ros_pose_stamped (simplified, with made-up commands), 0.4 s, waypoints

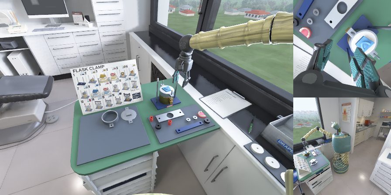R 809 -280 200, 1 0 -100, 74 67 1, 56. Base. Head -5 40. Camera 135 -9 657, 76 -7 -64, -9 -100 0
pose: {position: {x: 0.8092, y: -0.2798, z: 0.2005}, orientation: {x: 0.406, y: 0.914, z: 0.003, w: 0.003}}
gripper: {position: 0.0561}
base: {forward: 0.0000, left: 0.0000, turn_left: 0.000}
head: {pan: -0.091, tilt: 0.700}

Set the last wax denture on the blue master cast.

pose: {position: {x: 0.7574, y: -0.3443, z: 0.1535}, orientation: {x: 0.155, y: 0.988, z: 0.002, w: 0.001}}
base: {forward: 0.0001, left: 0.0000, turn_left: 0.000}
head: {pan: -0.093, tilt: 0.700}
